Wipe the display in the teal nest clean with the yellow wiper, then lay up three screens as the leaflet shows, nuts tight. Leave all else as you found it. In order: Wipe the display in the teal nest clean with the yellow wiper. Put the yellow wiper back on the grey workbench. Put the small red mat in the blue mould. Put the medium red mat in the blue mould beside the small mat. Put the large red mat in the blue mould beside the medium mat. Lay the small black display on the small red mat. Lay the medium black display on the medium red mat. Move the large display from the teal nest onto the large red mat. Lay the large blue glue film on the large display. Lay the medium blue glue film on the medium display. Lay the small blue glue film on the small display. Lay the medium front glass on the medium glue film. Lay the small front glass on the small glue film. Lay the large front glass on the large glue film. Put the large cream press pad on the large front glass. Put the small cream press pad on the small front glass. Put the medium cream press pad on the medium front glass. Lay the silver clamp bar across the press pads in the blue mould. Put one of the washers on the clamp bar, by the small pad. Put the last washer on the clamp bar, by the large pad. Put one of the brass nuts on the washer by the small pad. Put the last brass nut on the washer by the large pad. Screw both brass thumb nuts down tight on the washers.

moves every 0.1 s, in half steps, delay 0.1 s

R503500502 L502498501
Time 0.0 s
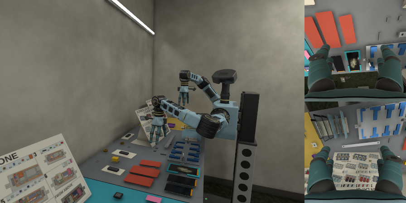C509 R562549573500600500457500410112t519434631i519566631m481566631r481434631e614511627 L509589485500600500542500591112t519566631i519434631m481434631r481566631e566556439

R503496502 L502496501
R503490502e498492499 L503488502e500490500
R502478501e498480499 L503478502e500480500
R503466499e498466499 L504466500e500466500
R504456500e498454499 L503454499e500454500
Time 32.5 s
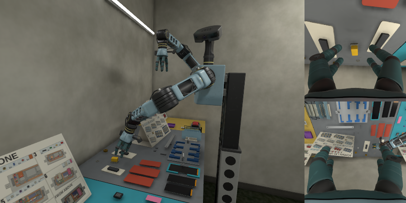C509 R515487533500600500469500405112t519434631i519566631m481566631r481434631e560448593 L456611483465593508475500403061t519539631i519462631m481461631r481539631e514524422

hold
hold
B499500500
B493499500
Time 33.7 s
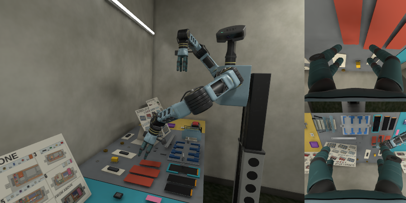C509 R556487528500600500469500405112t519434631i519566631m481566631r481434631e598448588 L498610479464593509475500403061t519539631i519462631m481461631r481539631e552524418

B457491500
B470493500
B484497500
hold
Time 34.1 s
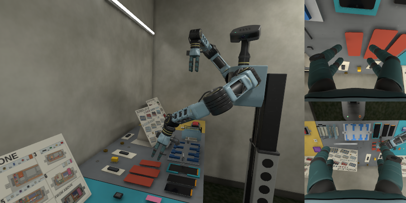C509 R569486527500600500469500405112t519434631i519566631m481566631r481434631e612448587 L510610477464593509475500403061t519539631i519462631m481461631r481539631e566524417

hold
hold
hold
hold
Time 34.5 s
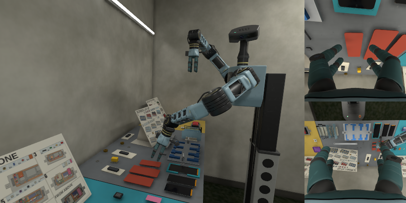C509 R565487527501600500468500405112t519434631i519566631m481566631r481434631e612448587 L507611477465593509475500403061t519539631i519462631m481461631r481539631e566524416

hold
hold
hold
hold
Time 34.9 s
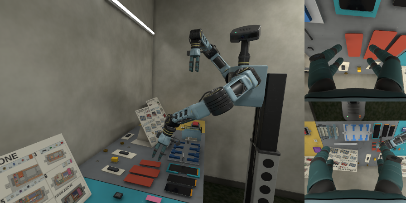C509 R567487527500600500469500405112t519434631i519566631m481566631r481434631e612448587 L509611477465593509475500403061t519539631i519462631m481461631r481539631e566524416

hold
hold
hold
L492506505
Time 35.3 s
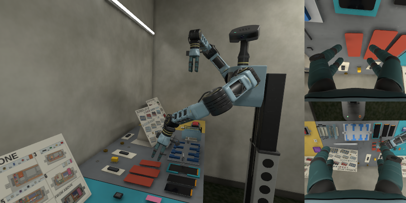C509 R567487527500600500469500405112t519434631i519566631m481566631r481434631e612448587 L508611477465593509475500403061t519539631i519462631m481461631r481539631e566524416

L475518511
L451536520
L434548526
L436554522
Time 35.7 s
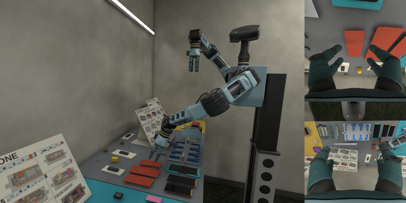C509 R567487527500600500469500405112t519434631i519566631m481566631r481434631e612448587 L502616480465593509475500403061t519539631i519462631m481461631r481539631e563527423

L449552519
L470544512
L487532506
L496518502
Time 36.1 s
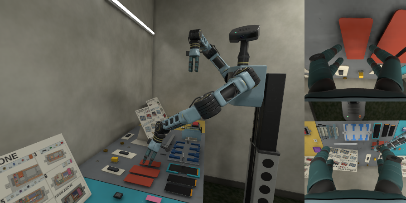C509 R567487527500600500469500405112t519434631i519566631m481566631r481434631e612448587 L495624482465593509475500403061t519539631i519462631m481461631r481539631e561532431

hold
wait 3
Li500499500
Lt500495500i500505500m500505500r500495500
hold
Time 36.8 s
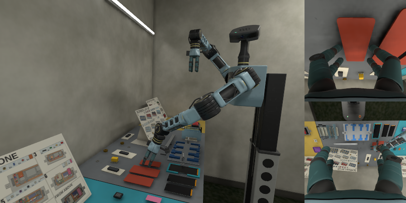C509 R567487527500600500469500405112t519434631i519566631m481566631r481434631e612448587 L495625482465593509475500403060t519538631i519462631m481462631r481538631e561532432

Lt500495500m500505500r500495500
Lt500499500i500502500m500502500r500498500
Lt500498500i500504500m500503500r500497500
Lt500497500m500503500r500497500
L502498501
L502488501i500505500m500502500r500498500
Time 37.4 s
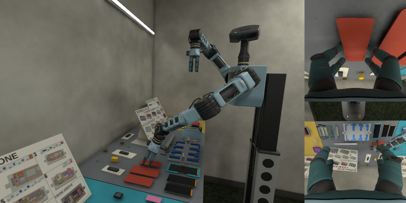C509 R567487527500600500469500405112t519434631i519566631m481566631r481434631e612448587 L495625482465593509475500403054t519534631i519465631m481468631r481532631e561532432

L502472501
L502442501
L508420502
L526418511
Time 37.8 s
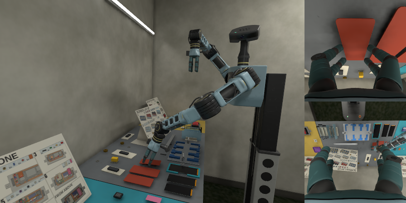C509 R567487527500600500469500405112t519434631i519566631m481566631r481434631e612448587 L495620482465593509475500403053t519534631i519465631m481469631r481531631e561529428

L553432520500502500500
L585454534
L610470542501504498500e512488472
L629482548499504497500e510494478
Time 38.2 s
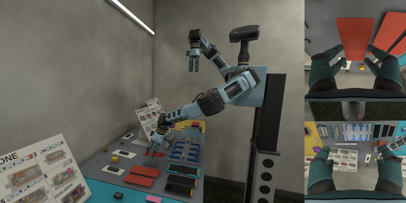C509 R567487527500600500469500405112t519434631i519566631m481566631r481434631e612448587 L503609485464593509474500403053t519534631i519465631m481469631r481531631e563526422

L637486551499506497500
L640486554
L639486552499504497500
L636486552499504497500
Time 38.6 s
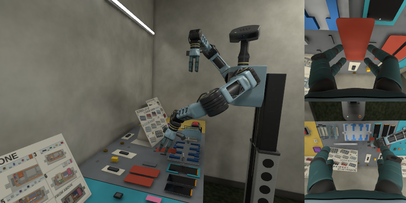C509 R567487527500600500469500405112t519434631i519566631m481566631r481434631e612448587 L527607494465593510472500404053t519534631i519465631m481469631r481531631e564526420

L633488550499504497500
L618490544501504498500
L597494536
L565508524
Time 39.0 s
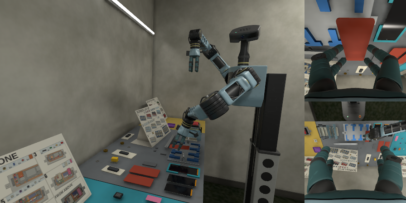C509 R567487527500600500469500405112t519434631i519566631m481566631r481434631e612448587 L544605501466593510470500405053t519534631i519465631m481469631r481531631e565531423

L539526516500502500500
L518552508
L509570505
L503566502
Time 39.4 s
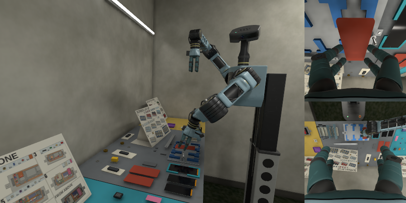C509 R567487527500600500469500405112t519434631i519566631m481566631r481434631e612448587 L550612504466593511469500405053t519534631i519465631m481469631r481531631e566535426

L503552499
L503530499
L503514499
hold
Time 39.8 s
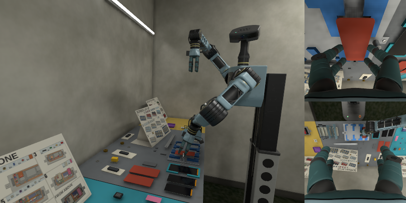C509 R567487527500600500469500405112t519434631i519566631m481566631r481434631e612448587 L551619503466594511469500405053t519534631i519465631m481469631r481531631e567538427

hold
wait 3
L502498501
hold
hold
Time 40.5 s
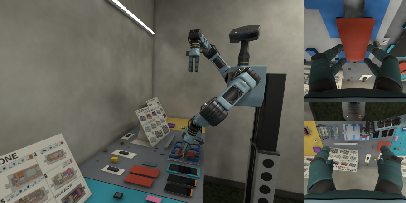C509 R567487527500600500469500405112t519434631i519566631m481566631r481434631e612448587 L551619504466594511469500405053t519534631i519465631m481469631r481531631e567538427

L501506503
L501512505501502503500
L501516505e496502511
L502514504e497502510
L502508504
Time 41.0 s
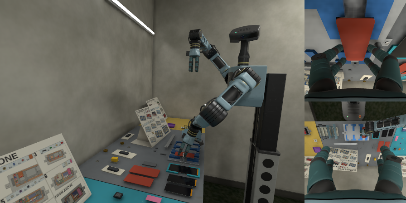C509 R567487527500600500469500405112t519434631i519566631m481566631r481434631e612448587 L550621504465593511468500405053t519534631i519465631m481469631r481531631e567538428

L502504504
hold
L501500503
L499500502
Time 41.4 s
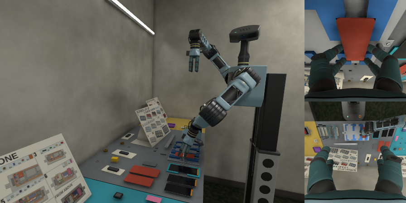C509 R567487527500600500469500405112t519434631i519566631m481566631r481434631e612448587 L550622505465593511468500405053t519534631i519465631m481469631r481531631e567538429

hold
L499498502
hold
hold
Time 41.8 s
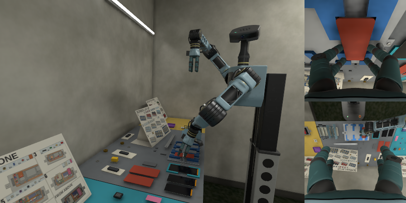C509 R567487527500600500469500405112t519434631i519566631m481566631r481434631e612448587 L550622505465593512468500405053t519534631i519465631m481469631r481531631e567538429

hold
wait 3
L500500500
hold
hold
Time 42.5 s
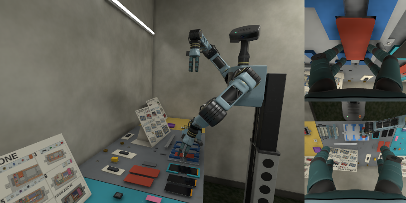C509 R567487527500600500469500405112t519434631i519566631m481566631r481434631e612448587 L550622505465593512468500405053t519534631i519465631m481469631r481531631e567538429

L502500501
hold
hold
Lt500498500i500502500
Lt500499500i500499500
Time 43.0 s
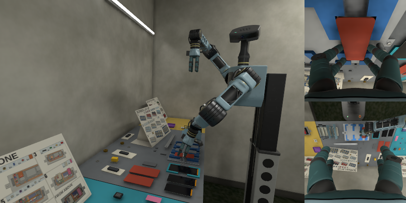C509 R567487527500600500469500405112t519434631i519566631m481566631r481434631e612448587 L550622505465593511468500405053t519534631i519465631m481469631r481531631e567538429

Lt500502500i500498500m500498500r500502500
Lt500504500i500496500m500496500r500504500
Li500497500
Lt500501500i500499500m500495500r500505500
Lr500504500
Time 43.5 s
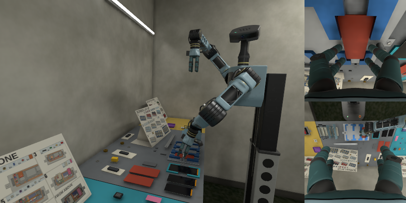C509 R567487527500600500469500405112t519434631i519566631m481566631r481434631e612448587 L550622505465593512468500405060t519538631i519462631m481465631r481535631e567538429

hold
hold
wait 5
L502484501
L502466501
